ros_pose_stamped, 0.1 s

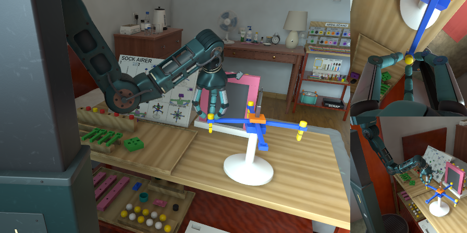R 272 -399 985, 0 -5 -100, -96 27 -1, 30, tips 0 -23 152, 20 12 152, -21 12 152. Base. Camera -529 -294 1340, 91 1 -42, 3 -100 3
pose: {position: {x: 0.2718, y: -0.3990, z: 0.9853}, orientation: {x: 0.602, y: -0.798, z: 0.021, w: 0.017}}
gripper: {position: 0.0304}
thumb: {thumb_x: 0.0000, thumb_y: -0.0232, thumb_z: 0.1520}
index: {index_x: 0.0203, index_y: 0.0117, index_z: 0.1520}
middle: {middle_x: -0.0207, middle_y: 0.0119, middle_z: 0.1523}
base: {forward: 0.0000, left: 0.0000, turn_left: 0.000}

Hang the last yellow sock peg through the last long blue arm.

pose: {position: {x: 0.2834, y: -0.3846, z: 1.0036}, orientation: {x: 0.609, y: -0.793, z: 0.021, w: 0.017}}
gripper: {position: 0.0303}
thumb: {thumb_x: 0.0000, thumb_y: -0.0226, thumb_z: 0.1520}
index: {index_x: 0.0204, index_y: 0.0119, index_z: 0.1519}
middle: {middle_x: -0.0203, middle_y: 0.0117, middle_z: 0.1528}
base: {forward: 0.0001, left: 0.0000, turn_left: 0.001}
